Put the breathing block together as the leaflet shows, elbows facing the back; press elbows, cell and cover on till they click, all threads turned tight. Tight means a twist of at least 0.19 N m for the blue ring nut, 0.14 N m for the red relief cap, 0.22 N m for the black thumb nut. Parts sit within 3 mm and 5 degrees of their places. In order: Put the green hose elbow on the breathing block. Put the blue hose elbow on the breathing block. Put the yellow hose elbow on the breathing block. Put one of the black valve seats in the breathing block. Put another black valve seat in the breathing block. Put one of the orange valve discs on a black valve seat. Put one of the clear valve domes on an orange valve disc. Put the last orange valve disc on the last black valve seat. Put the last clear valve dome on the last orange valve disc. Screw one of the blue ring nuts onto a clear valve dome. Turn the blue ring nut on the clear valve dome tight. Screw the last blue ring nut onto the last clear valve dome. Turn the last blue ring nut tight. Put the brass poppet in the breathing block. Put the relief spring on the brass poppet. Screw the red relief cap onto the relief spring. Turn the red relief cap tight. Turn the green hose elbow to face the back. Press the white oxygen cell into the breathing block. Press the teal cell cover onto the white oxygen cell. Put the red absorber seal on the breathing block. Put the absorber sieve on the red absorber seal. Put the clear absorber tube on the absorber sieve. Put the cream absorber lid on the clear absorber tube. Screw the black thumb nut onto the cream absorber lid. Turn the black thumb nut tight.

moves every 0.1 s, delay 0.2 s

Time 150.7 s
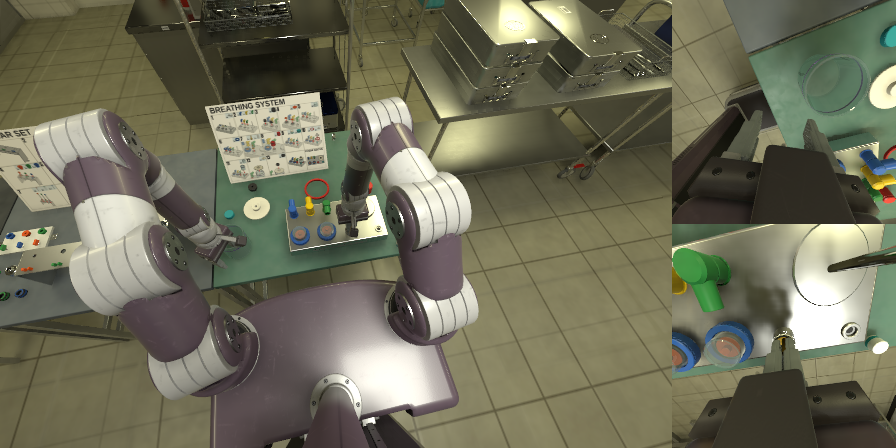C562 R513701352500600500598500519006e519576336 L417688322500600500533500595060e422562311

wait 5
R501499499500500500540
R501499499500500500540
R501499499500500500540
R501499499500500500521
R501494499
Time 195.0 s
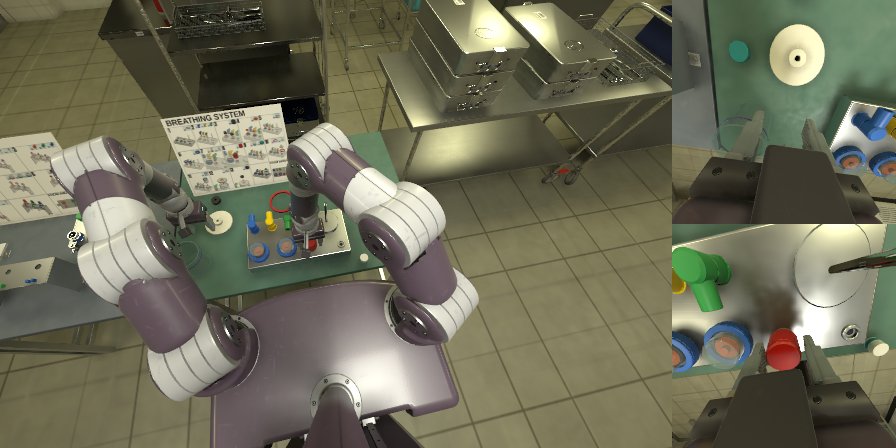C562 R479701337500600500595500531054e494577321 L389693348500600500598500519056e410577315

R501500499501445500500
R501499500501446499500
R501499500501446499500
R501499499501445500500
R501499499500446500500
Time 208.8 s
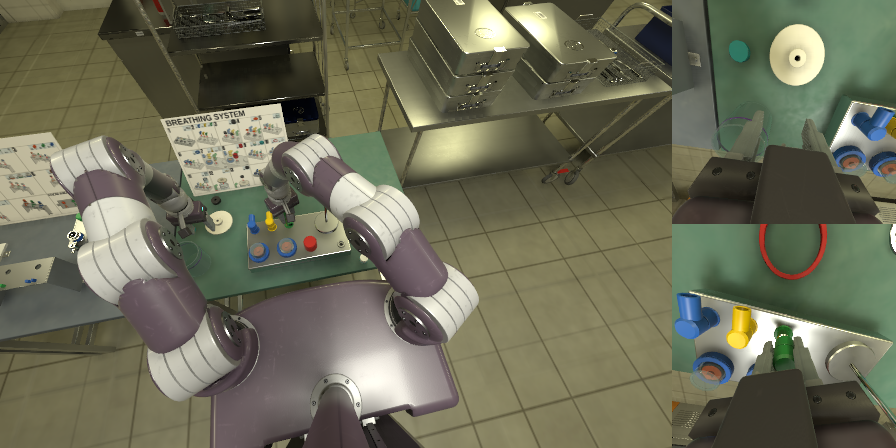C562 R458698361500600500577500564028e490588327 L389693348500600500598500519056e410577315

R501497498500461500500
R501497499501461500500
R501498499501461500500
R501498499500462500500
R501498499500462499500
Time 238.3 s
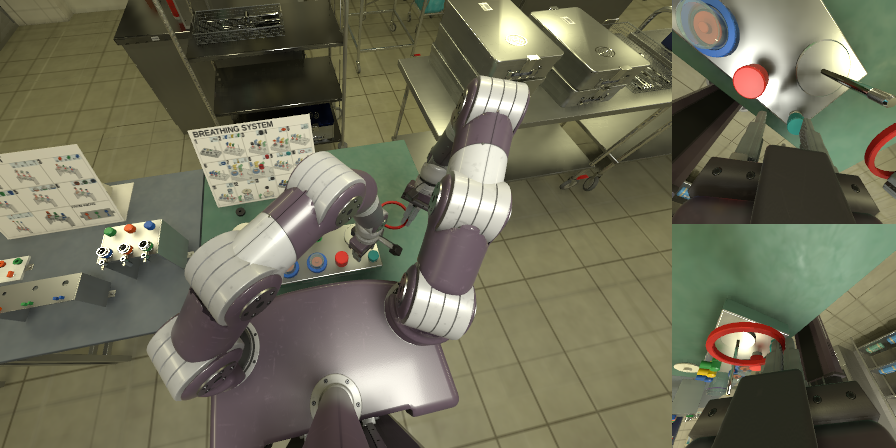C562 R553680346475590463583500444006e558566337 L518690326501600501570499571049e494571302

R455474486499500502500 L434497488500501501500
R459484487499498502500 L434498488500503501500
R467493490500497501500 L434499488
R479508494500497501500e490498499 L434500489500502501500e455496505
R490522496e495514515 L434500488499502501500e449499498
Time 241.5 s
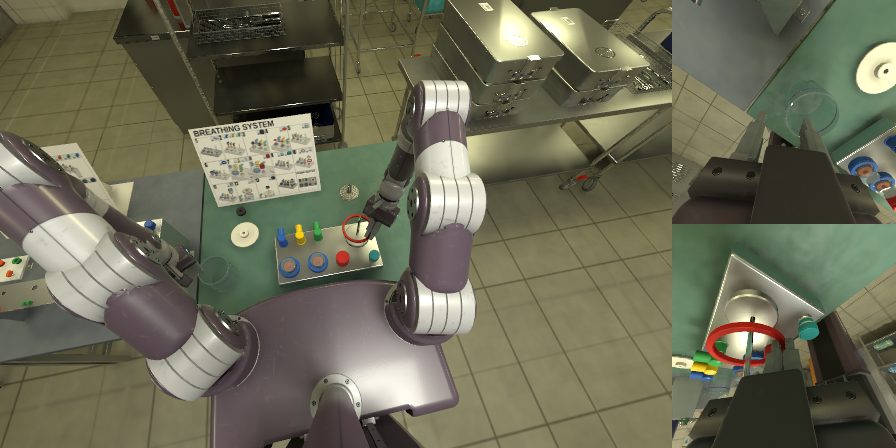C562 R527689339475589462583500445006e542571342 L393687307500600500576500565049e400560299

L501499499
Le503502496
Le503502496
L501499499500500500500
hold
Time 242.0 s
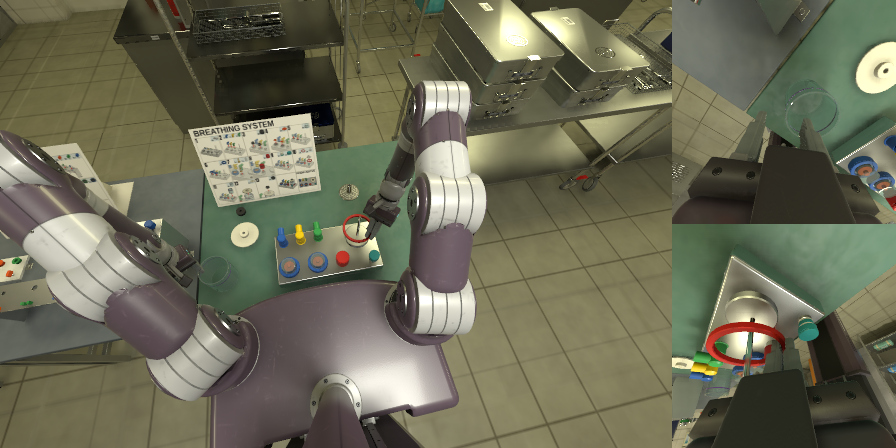C562 R528690339475589462583500445006e542571342 L393687307500600500576500565049e400560299

R500503499 L501502499500500500477
R500509499499500499500 L502508499
R501515500498500497500 L503516499
R501522501498500496500 L504523500
R501524500498500497500 L504526500
R501519500 L502522500
R501512499500500499500 L501515499
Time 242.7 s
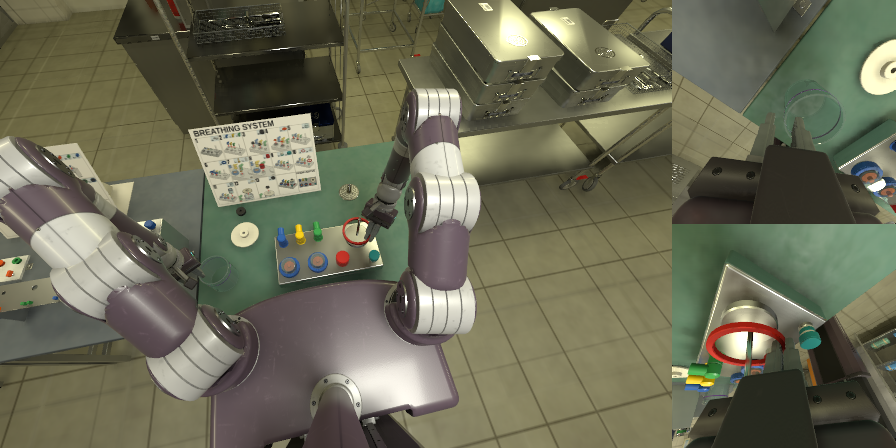C562 R528696339478589460583496445006e541578345 L394694307501600500576500565026e398566302

R501505499 L501506498e520510482
hold
hold
hold
hold
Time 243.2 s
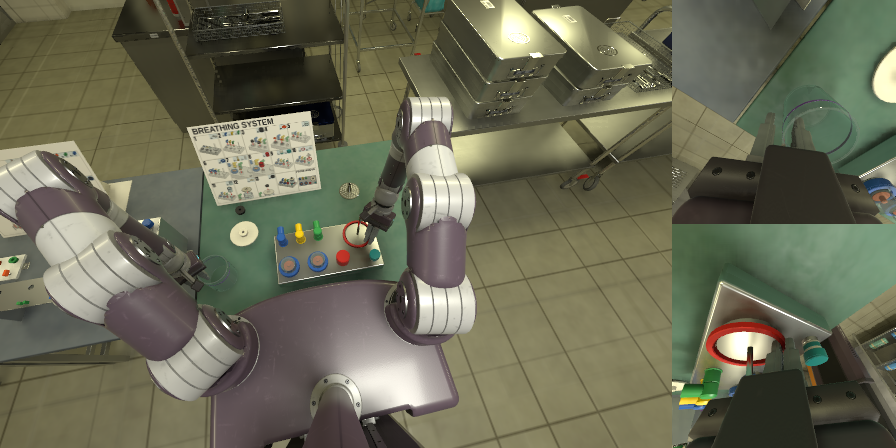C562 R528700339480589459583493445006e541581346 L394699307500600500576500565026e400572301

hold
hold
R500499500 L500500499
hold
hold
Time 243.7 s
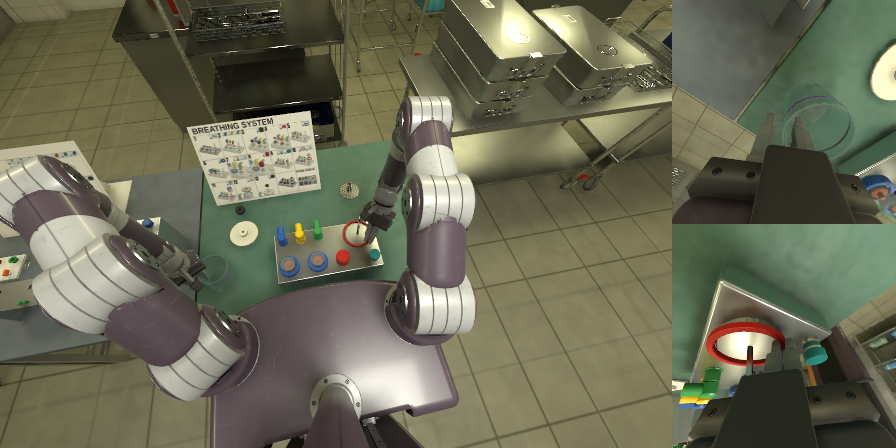C562 R528700339479589458583493445006e540581346 L394698307500600500576500565026e401571300

hold
R500500499500500500512
hold
hold
R501498500
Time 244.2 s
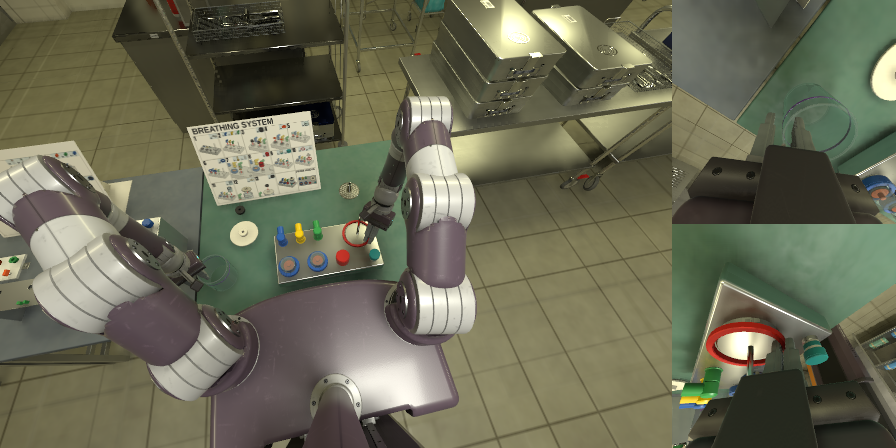C562 R527700339479589458583493445018e540581346 L394698307500600500576500565026e401572300

R501493500
R501486499
R500474498
R500465498
R502466500
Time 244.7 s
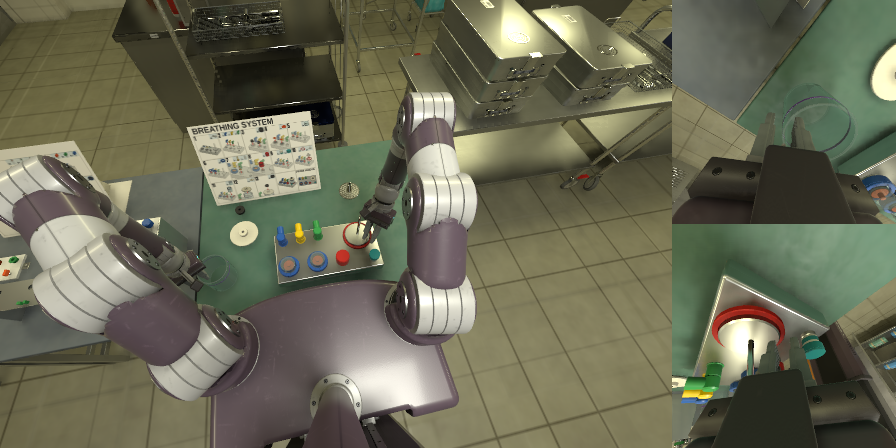C562 R528696339479589459583493445018e540579345 L394698307500600500576500565026e401572300

R505474502500498500500
R510489510501494500500
R513502520502489499500
R507510534505485498500
R498513544510483497500
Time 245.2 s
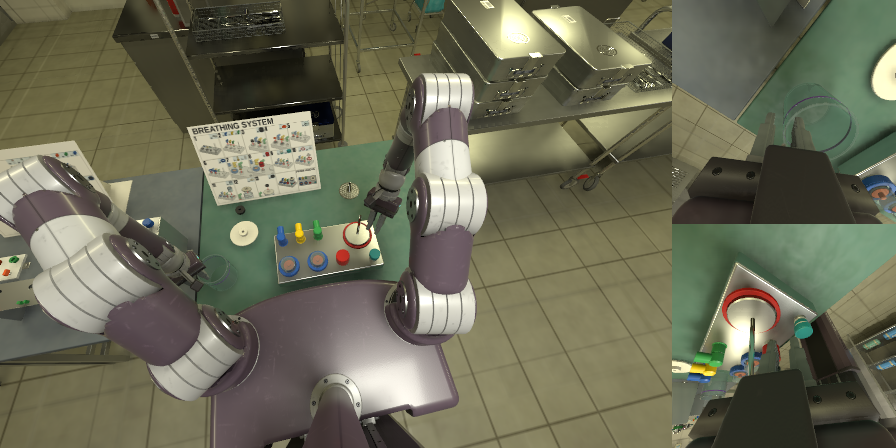C562 R530684343482589459586494449018e541567341 L394698307500600500576500565026e401572300

R489513553515482496500
R483511558519481496500
R480510561521480498500
R479510562521480499500
R479510560517480501500
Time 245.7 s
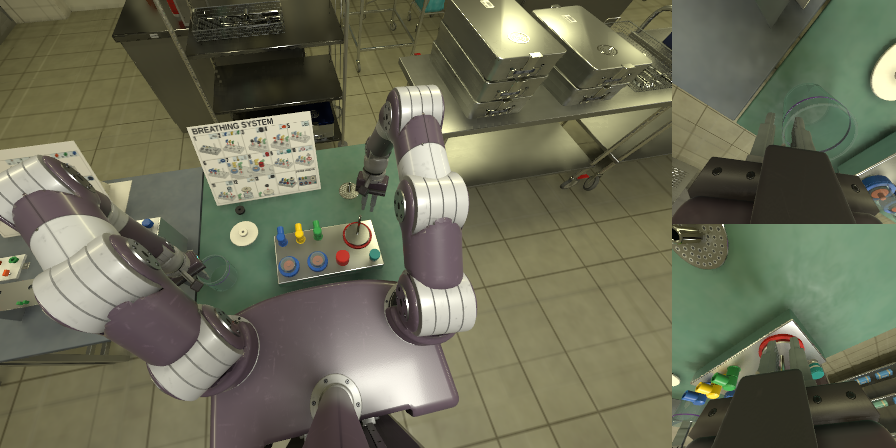C562 R527690369498597477598497479018e533575344 L394698307500600500576500565026e401571300

R480509557513481501500
R483507547508484501500
R486505536505487501500
R490503524503491501500
R494502515502495501500
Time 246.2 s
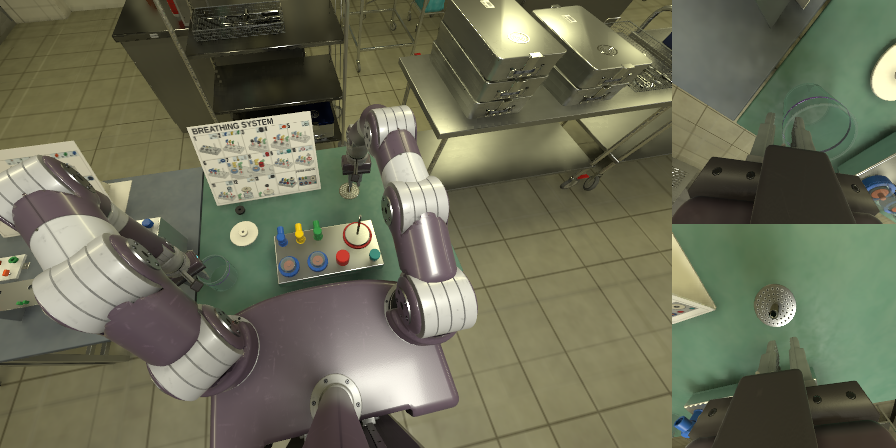C562 R517695398501600499599500511018e526588348 L394698307500600500576500565026e401571300

R497501508501497501500
R499500504501498500500
R500500502
hold
hold
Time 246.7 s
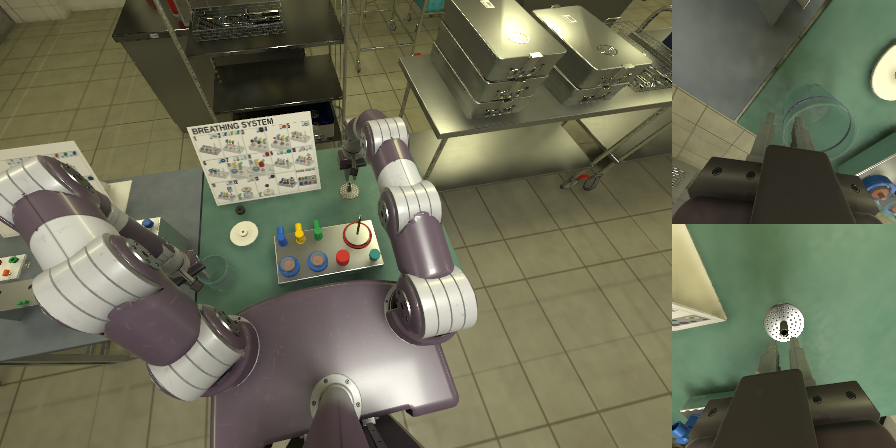C562 R514696404500600500598500519018e525596350 L394698307500600500576500565026e401571300

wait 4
R501499498
hold
hold
hold
R501499499500500500518
hold
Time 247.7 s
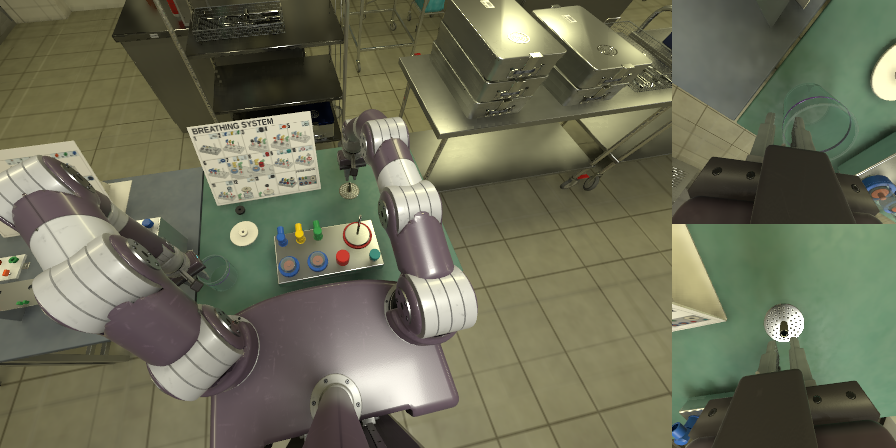C562 R514697404500600501598500519018e525596350 L394698307500600500576500565026e401571300

hold
R501500499
R501504498
R501510498499500500500
R501518499
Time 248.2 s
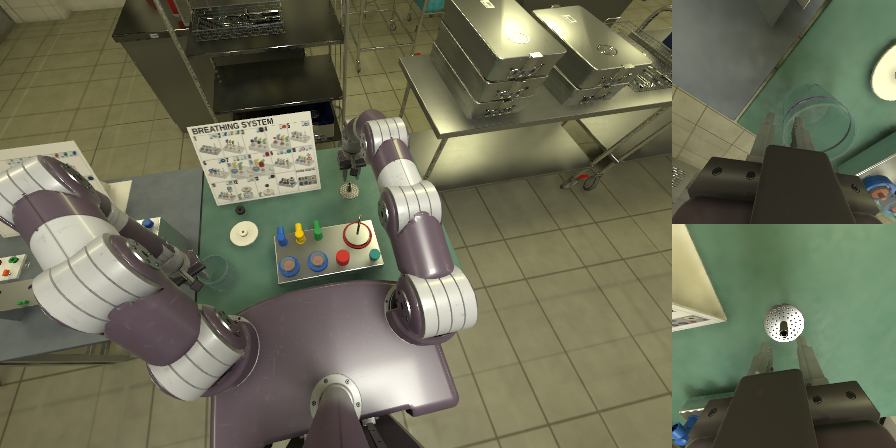C562 R514697404500600501598500519036e525596350 L394698307500600500576500565026e401571300

R501523500
R501520499
R501513499
R501506499
hold
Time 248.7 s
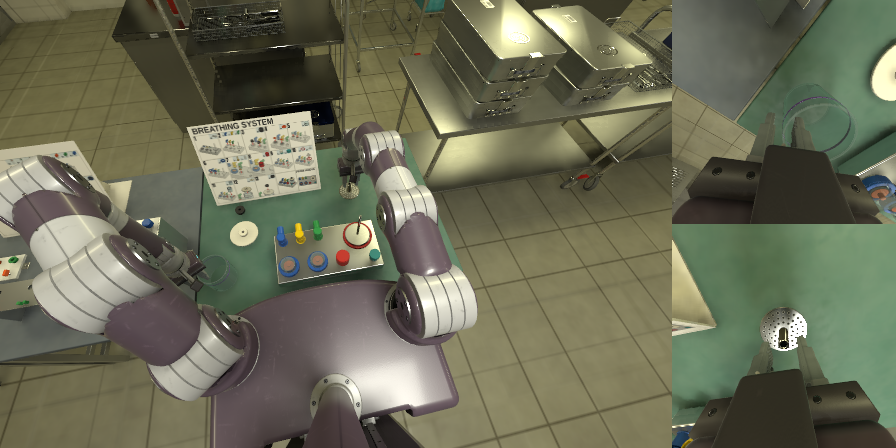C562 R514707404500600499598500519036e525605350 L394698307500600500576500565026e401571300

hold
R501499499500500500471
hold
hold
hold
R500499499
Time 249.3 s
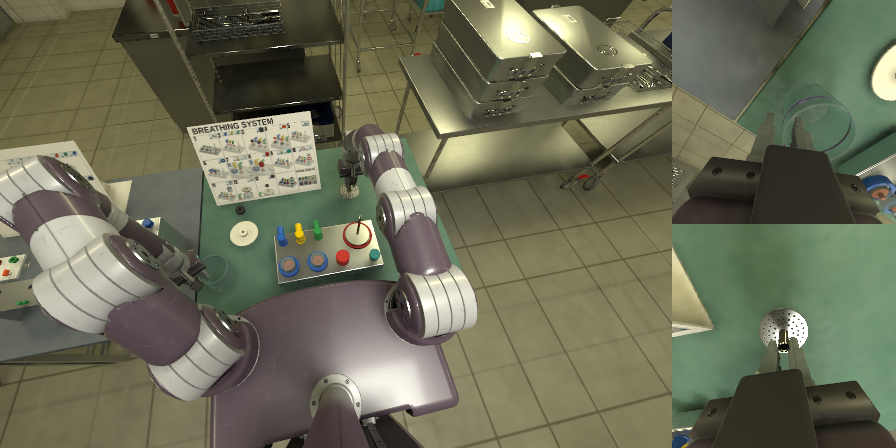C562 R514708404500600499598500519015e525607351 L394698307500600500576500565026e401571300

R500498499
R500493499
R501487498
R501476493
R502467485
R502459474
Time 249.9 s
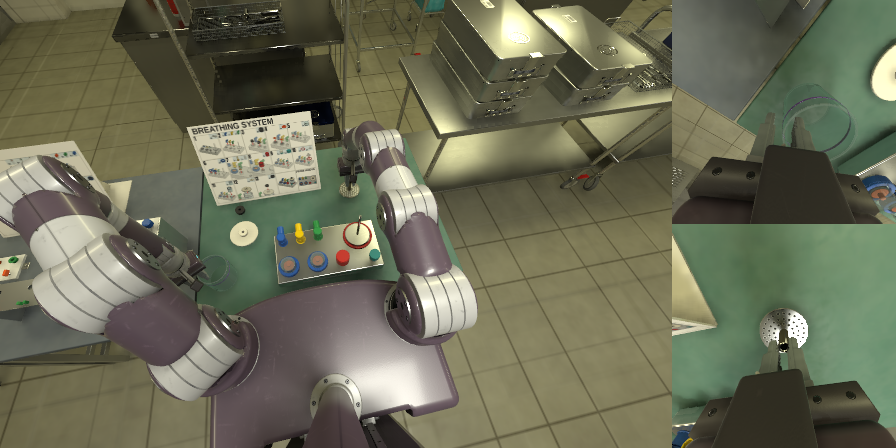C562 R514704404500600500598500519015e525604350 L394698307500600500576500565026e401571300

R503456464
R503454460
R503455458
R503456458
R503456458499501501500
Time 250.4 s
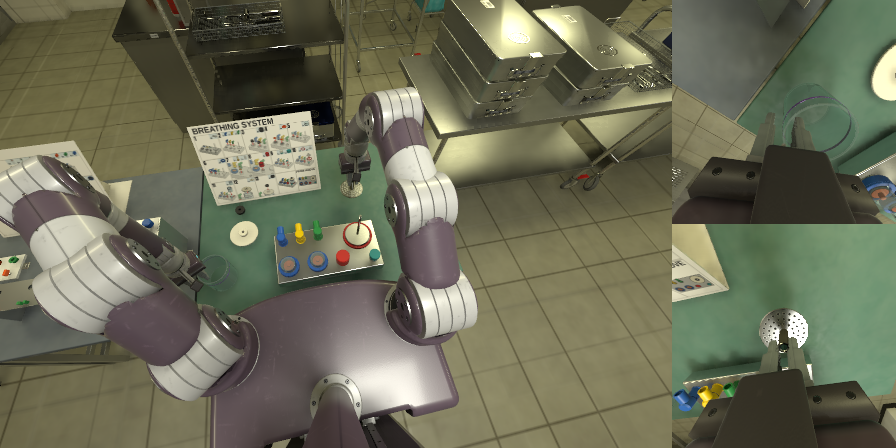C562 R515683388500600501598500519015e525576344 L394698307500600500576500565026e401572300

R503457459
R503460460
R503467467
R503475475499499500500
R502483483
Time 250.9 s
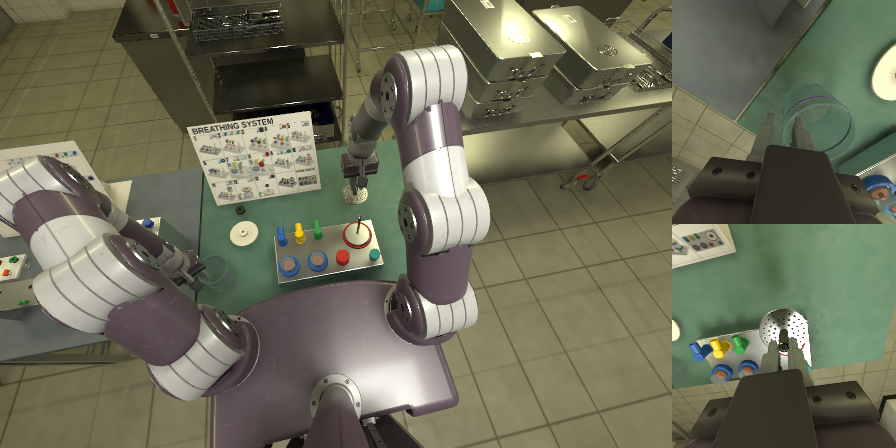C562 R516661368499600501598501518015e527551326 L394698307500600500576500565026e401572300

R502489489
R502493493
R501495495
hold
hold
